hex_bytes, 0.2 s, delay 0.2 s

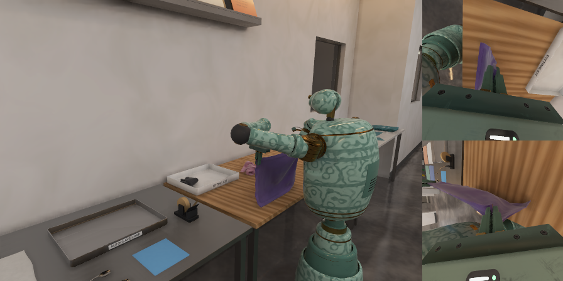R 551 450 1702, -57 74 -35, 24 56 79, 3. L 258 448 1419, -7 100 6, -69 -9 72, 3. Base. Camera 706, 0 22 98, 100 1 0

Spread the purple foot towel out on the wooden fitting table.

8918D68C28177F6803FFF7FD8F68EA83B806802FFB800800800
